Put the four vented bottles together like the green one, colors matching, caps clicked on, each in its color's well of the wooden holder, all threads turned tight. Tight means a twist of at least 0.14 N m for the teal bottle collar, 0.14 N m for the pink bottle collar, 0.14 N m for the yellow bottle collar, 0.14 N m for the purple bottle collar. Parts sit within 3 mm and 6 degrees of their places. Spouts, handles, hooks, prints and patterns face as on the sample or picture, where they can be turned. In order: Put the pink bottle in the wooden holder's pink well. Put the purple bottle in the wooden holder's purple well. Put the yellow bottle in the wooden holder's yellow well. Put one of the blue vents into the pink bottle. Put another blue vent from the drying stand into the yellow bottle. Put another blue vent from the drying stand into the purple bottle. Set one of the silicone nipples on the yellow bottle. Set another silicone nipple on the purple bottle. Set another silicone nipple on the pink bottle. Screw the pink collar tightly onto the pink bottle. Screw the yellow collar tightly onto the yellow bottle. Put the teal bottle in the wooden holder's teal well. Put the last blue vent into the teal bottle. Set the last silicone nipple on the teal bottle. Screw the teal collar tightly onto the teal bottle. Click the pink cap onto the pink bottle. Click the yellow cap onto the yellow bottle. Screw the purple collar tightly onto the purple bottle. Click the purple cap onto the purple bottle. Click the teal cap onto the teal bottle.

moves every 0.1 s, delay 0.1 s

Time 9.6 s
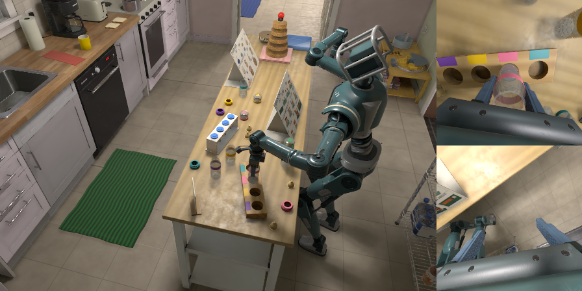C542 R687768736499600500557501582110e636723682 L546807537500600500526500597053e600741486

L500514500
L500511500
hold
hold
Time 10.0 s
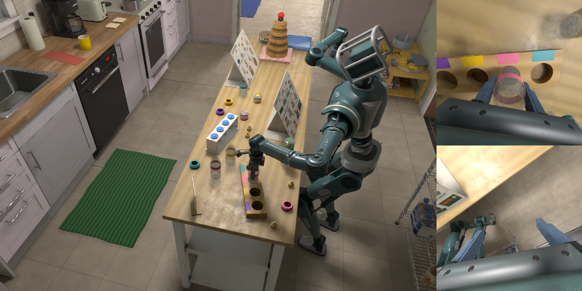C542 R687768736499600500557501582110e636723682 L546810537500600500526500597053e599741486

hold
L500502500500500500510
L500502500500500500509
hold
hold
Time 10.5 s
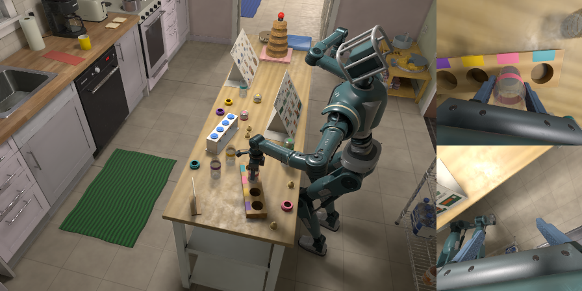C542 R687768736500600500557501582110e636723682 L546811537500600500526500597062e599741486

L500498500
L500486500
Re500499500 L500472500e504503498
L499459501500499500500
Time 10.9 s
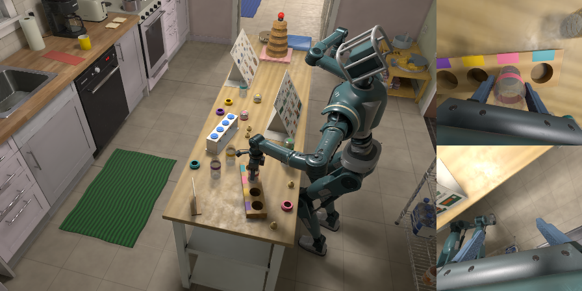C542 R687768736500600500557501582110e636723682 L546807537500600500526500597062e600741486

L493454502500497500500
L477466506500492499500
L459481511500487499506
L449496515500485500500
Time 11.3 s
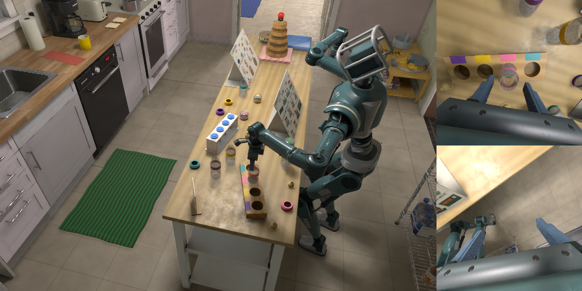C542 R687768736499600500557501582110e636723682 L539791539500600500518500598062e592741491

L447504515500484500500
L447507515500483500500
L447507515500483501500
Re500500500 L450506514500485501500e469497541
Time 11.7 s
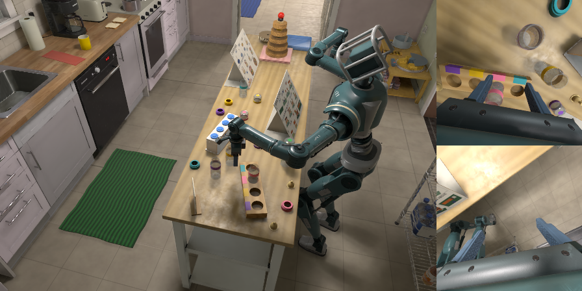C542 R687768736499600500557501582110e636723682 L514792547501600500491500600068e577741506

L454504512500486501500
L465502509499489501500
L478503505499493501500
L489502502
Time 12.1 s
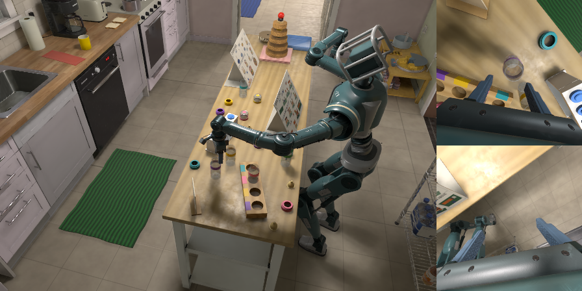C542 R687768736499600500557501582110e636723682 L499793551500600500475500597068e568740521

L496501501500499501500
hold
hold
L500510499
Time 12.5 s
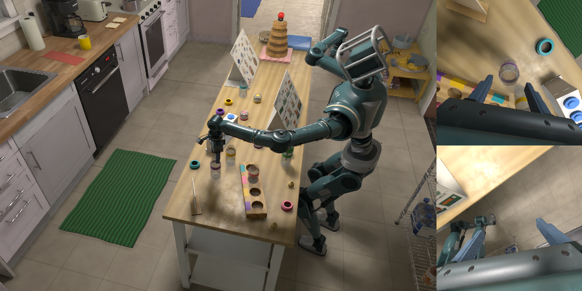C542 R687768736499600500557501582110e636723682 L498794551500600500474500597068e567740522

L499521499
L499530499
L499532500
L500528500
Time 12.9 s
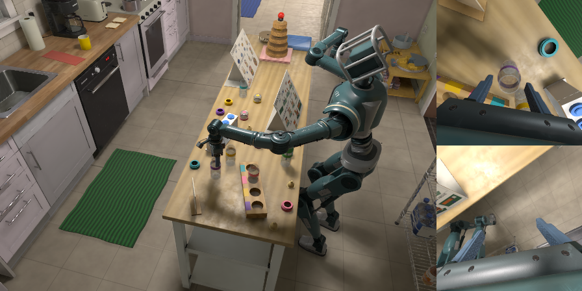C542 R687768736499600500557501582110e636723682 L498805551500600500474500597068e567744523

L500521500
L500514500
L500510500
hold
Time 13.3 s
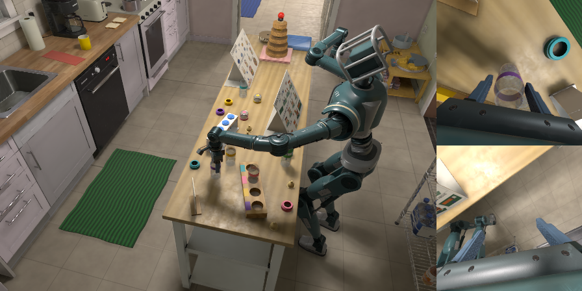C542 R687768736499600500557501582110e636723682 L498812551500600500474500597068e567746523

hold
hold
L500500500500500500481
hold
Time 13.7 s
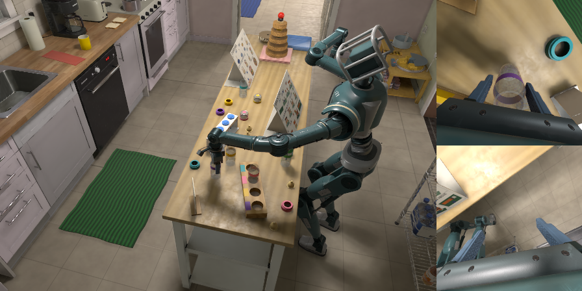C542 R687768736499600500557501582110e636723682 L498812551500600500474500597065e567747523

hold
hold
hold
hold
L500494500500500500492
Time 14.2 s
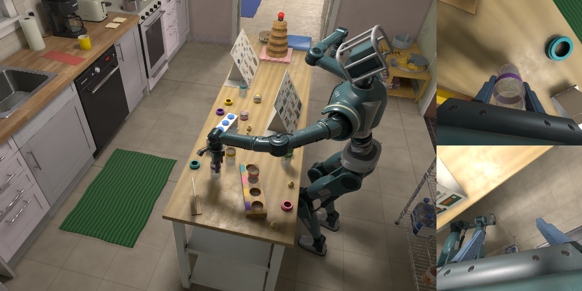C542 R687768736499600500557501582110e636723682 L498812551500600500474500597054e567747523

L500483500
L508476491
L521476477
L530481464
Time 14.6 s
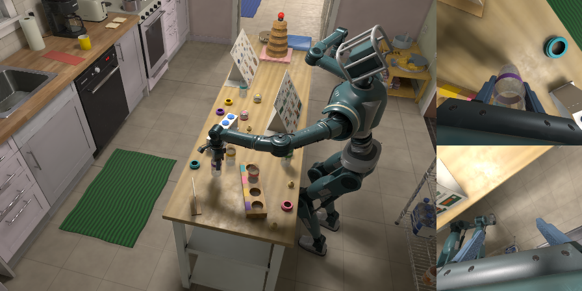C542 R687768736499600500557501582110e636723682 L503803544499600500474500597053e570743516

L535486460
L537490459
L537491458
L537493457
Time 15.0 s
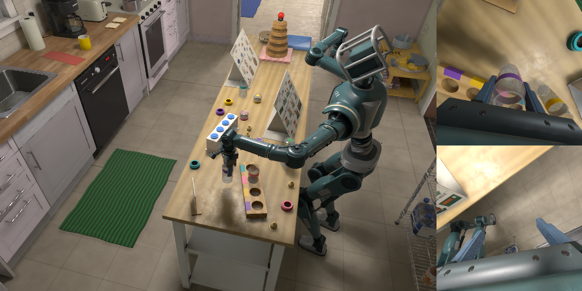C542 R687768736499600500557501582110e636723682 L517799529499600500474500597053e585742497

L536496459
L536499459
L537501458e542500475
L536503459e541502479
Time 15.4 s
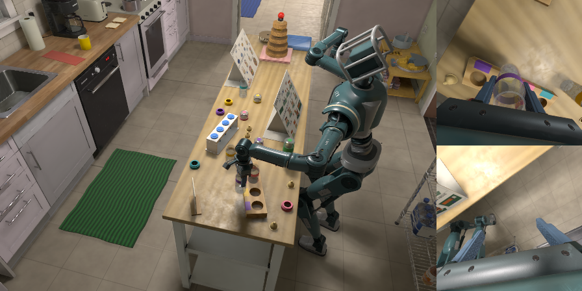C542 R687768736499600500557501582110e636723682 L534798508500600500474500597053e603741484

L534504461e539501483
L528504468e532500488
L519503478
L511502488
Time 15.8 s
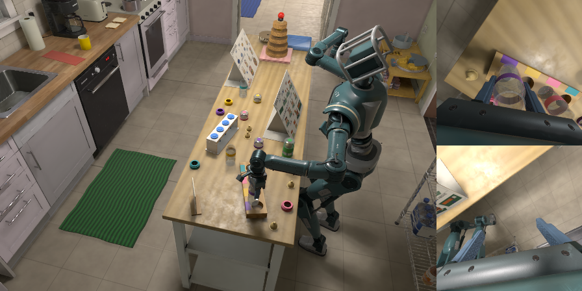C542 R687768736499600500557501582110e636723682 L544799497500600500474500597053e617741479

L504500495
hold
hold
hold
L504504502
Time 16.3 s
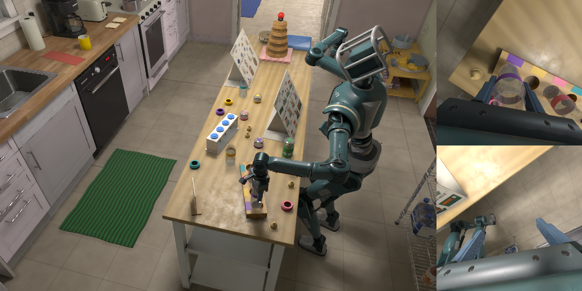C542 R687768736499600500557501582110e636723682 L545800496500600500474500597053e618741478

L508508503
L507511502
L503514501
L500517501
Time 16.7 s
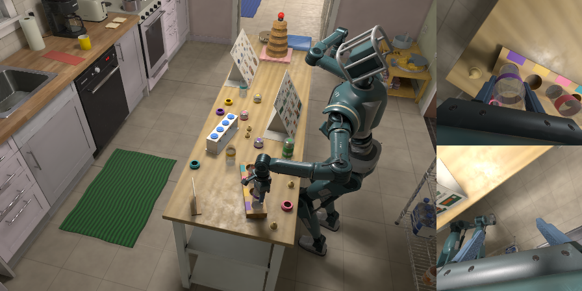C542 R687768736499600500557501582110e636723682 L547805496500600500474500597053e620741478

L500518500
L500515500
L500510500
L500505500
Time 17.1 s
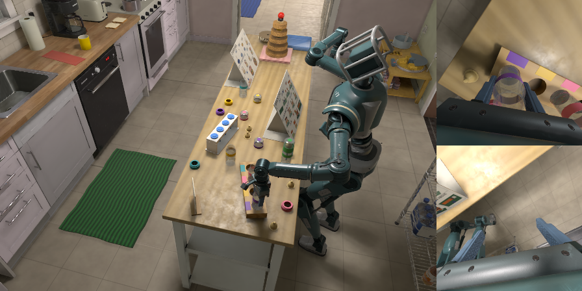C542 R687768736499600500557501582110e636723682 L547810496500600500474500597054e619740478

hold
hold
L500503500500500499510
L500503500500500500508
hold
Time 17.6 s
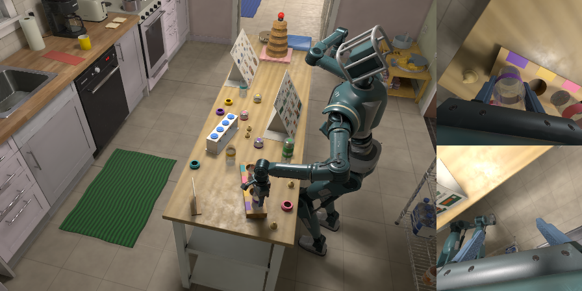C542 R687768736499600500557501582110e636723682 L547811496500600500474500597061e618740478

hold
L500496500
L500486500e502503499
L500473500e503503499
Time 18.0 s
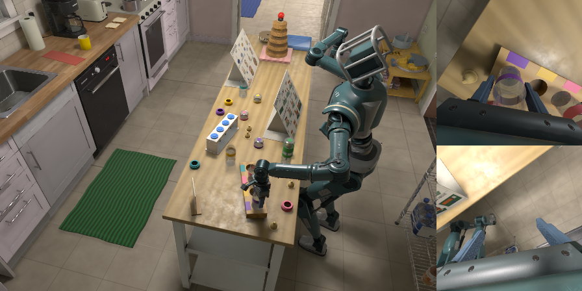C542 R687768736499600500557501582110e636723682 L548810496500600500474500597061e619741478

L499459502e501501499
L498453506500499500500
L492463522500495499500
L485477539500492499506
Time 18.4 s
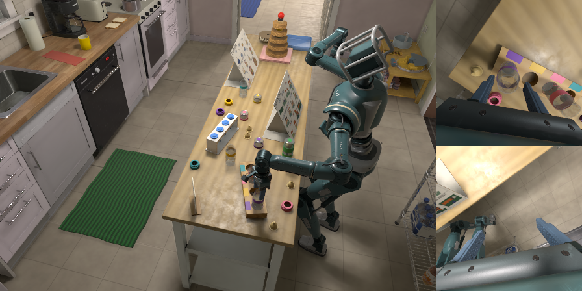C542 R687768736499600500557501582110e636723682 L547793498499600500472500596061e618740478

L481490549500491500500
L480497550500491500500
L480501551500490500500
L480503551500490500500
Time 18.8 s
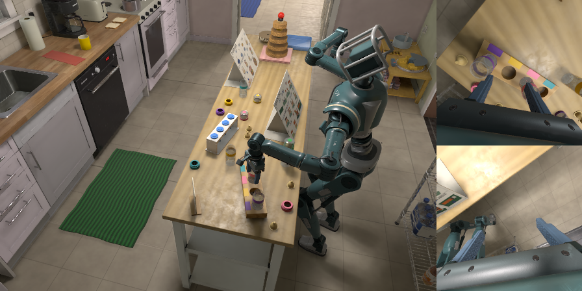C542 R687768736499600500557501582110e636723682 L539789519500600500460500592067e603740484

L480504551500490500500
L480503550500490500500
L480503551501490500500
L481503551501491500500
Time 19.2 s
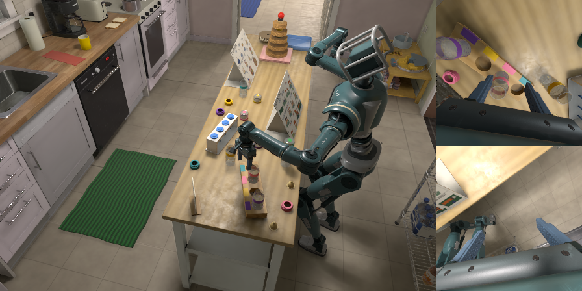C542 R687768736499600500557501582110e636723682 L531790541501600499446501584067e586741496

L481505550500491500500
L481506550500490501500
L481506547500491501500e473500535
L483505542500492500500e477498534
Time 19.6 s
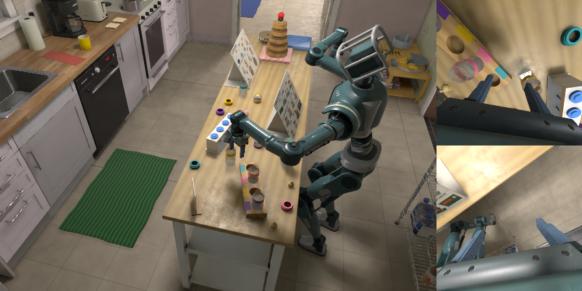C542 R687768736499600500557501582110e636722682 L522793565500600499434501575067e573742511

L488503532500494500500
L492502521500496501500
L496500509
hold
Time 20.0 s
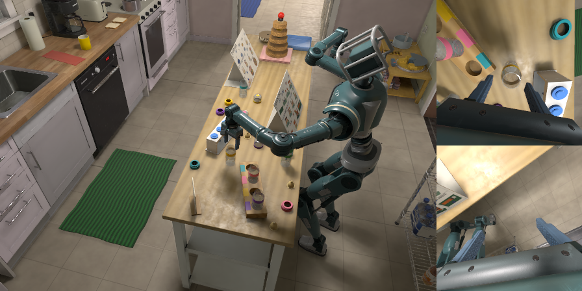C542 R687768736499600500557501582110e636723682 L518794575500600499429501570067e568742520

hold
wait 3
L500501499
hold
hold
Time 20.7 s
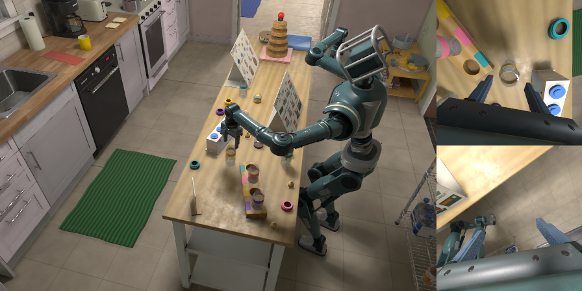C542 R687768736499600500557501582110e636723682 L518794575500600499429500571067e569742519

hold
L500510500
L500521500
L500529500
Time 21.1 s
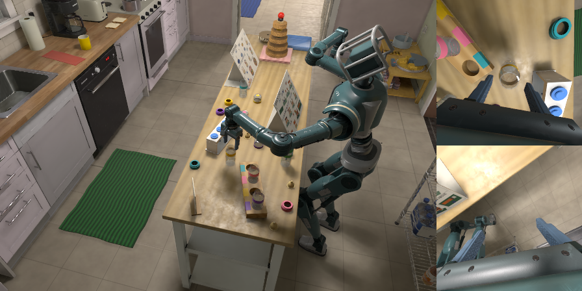C542 R687768736499600500557501582110e636723682 L518798575500600499429500571067e569743519

L499531500
L499528500
L500521500
L501514500
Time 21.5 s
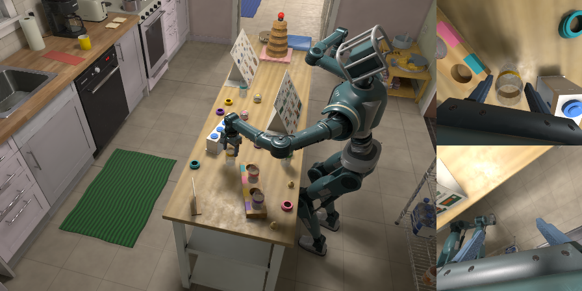C542 R687768736499600500557501582110e636723682 L518811575500600499429500571067e569747520

L500510500
L500505501
hold
hold
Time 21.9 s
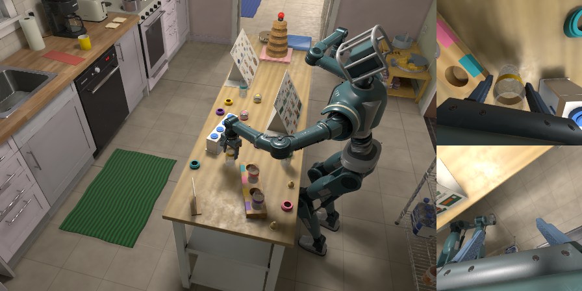C542 R687768736499600500557501582110e636723682 L518813575500600499429500571067e569748520

L500500500500500500481
hold
hold
hold
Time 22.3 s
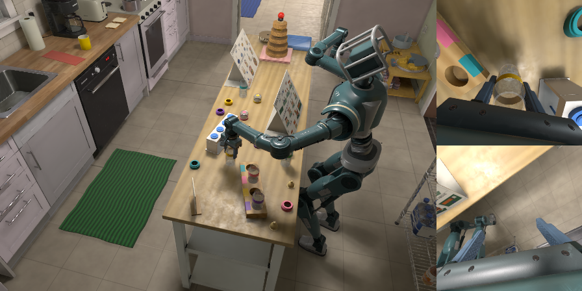C542 R687768736499600500557501582110e636723682 L518813575500600499429500571053e569748520

L500498500
L500489499500500500493
L500479496
L498476480501500500504
L497479461
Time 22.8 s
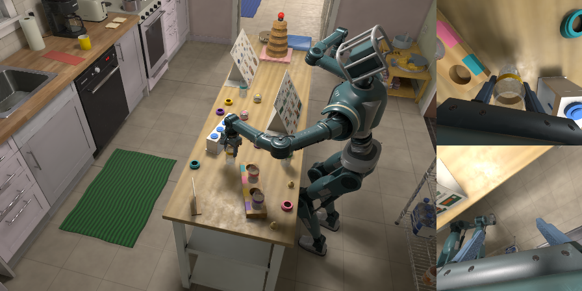C542 R687768736499600500557501582110e636723682 L518806572500600500429500571053e570745517

L497484449
L500489447
L505491447
L511492447
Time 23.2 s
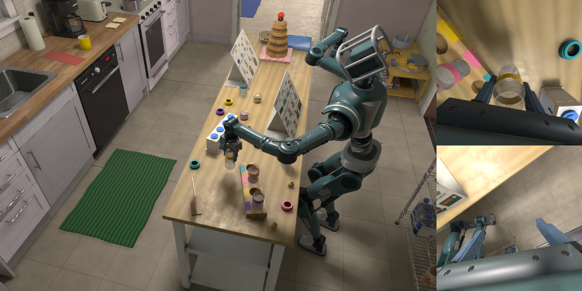C542 R687768736499600500557501582110e636723682 L517800552500600500429500571053e578743504

L519494450
L526496453
L533499457
L537502461
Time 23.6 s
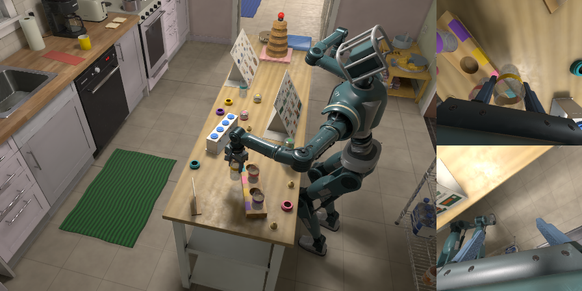C542 R687768736499600500557501582110e636723682 L526798531499600500429499571053e593741490

L538503467e540497475
L537503472e538499480
L528503480
L518502487
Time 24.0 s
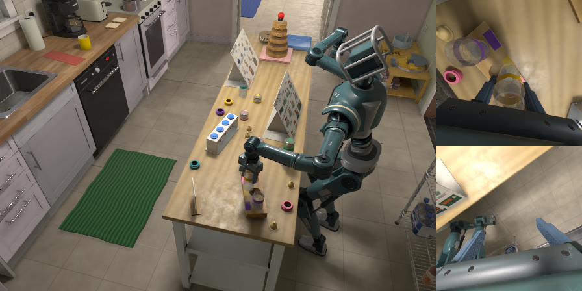C542 R687768736499600500557501582110e636723682 L541799517500600500429499571053e609739481

L509501493
L503500498
hold
hold
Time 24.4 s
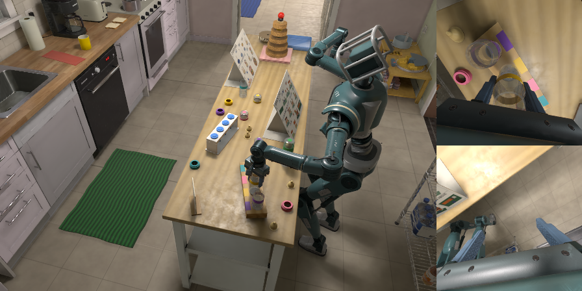C542 R687768736499600500557501582110e636723682 L545800515500600500429500571053e612739480

hold
L503503503
L506507506
L504512505
L501515502
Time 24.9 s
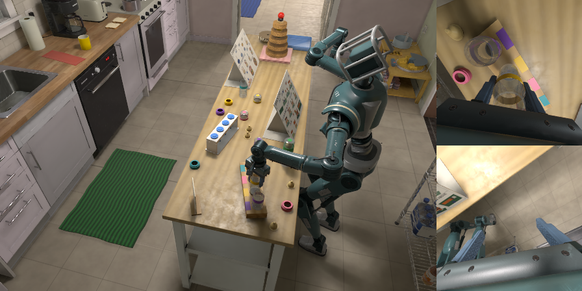C542 R687768736499600500557501582110e636723682 L546801516500600500429500571053e612739480

L500517500
L500517500
L500515500
L500511500
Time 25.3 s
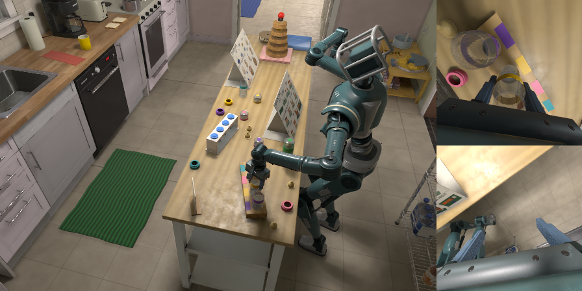C542 R687768736499600500557501582110e636723682 L546809517500600500429500571053e611738481

hold
hold
hold
L500502500500500500510
L500502500500500500508
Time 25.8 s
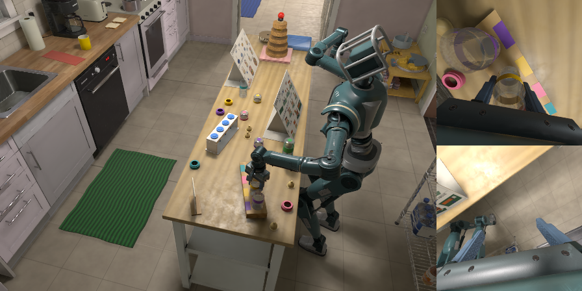C542 R687768736499600500557501582110e636723682 L546810517500600500429500570053e610738481

hold
hold
L500492500
L500479499
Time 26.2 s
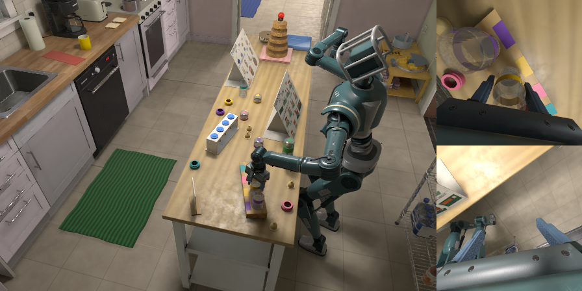C542 R687768736499600500557501582110e636723682 L546811517500600500429500570061e610738481

L500465501e505502498
L500454504500499499500e502504499
L496456515501496499500
L490469533502491498500
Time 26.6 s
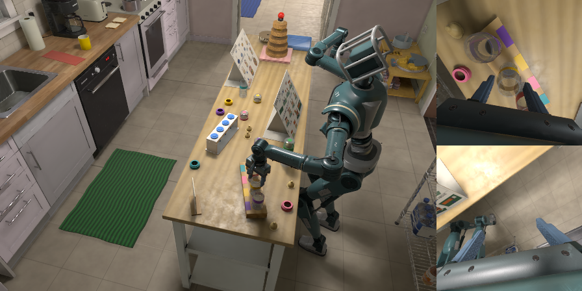C542 R687768736499600500557501582110e636723682 L546793519500600501427500569061e610739481

L486483547502488497495
L484494553503487497500
L484500554503486498500
L484502554503486498500
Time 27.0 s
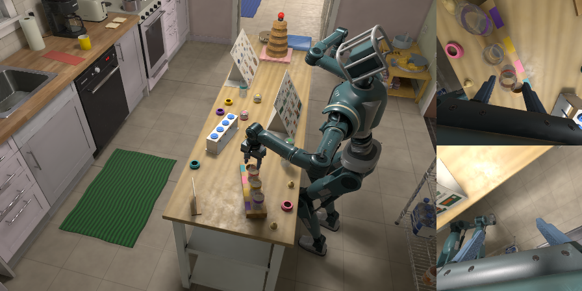C542 R687768736499600500557501582110e636723682 L540788541504600505416501554056e594740489

L484503554504486498500
L484505553504486499500
L484506553504486499500
L484506553504487499500
